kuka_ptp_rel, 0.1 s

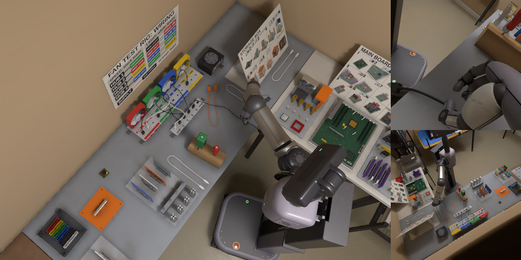R joints 100 39 -40 73 -129 82 22, 255 -447 840, -29 8 -95, 28 96 0, 7, tips 15 25 90, 15 54 92, 5 36 62, -8 34 55. Torso joints 825. Base. Camera 398 313 2443, 7 -36 -93, -95 -30 5

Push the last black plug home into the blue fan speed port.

PTP_REL {A1 -1.30, A2 -0.14, A3 0.81, A4 -0.53, A5 -0.60, A6 -0.39, A7 -1.29}
GRIP(7.3)
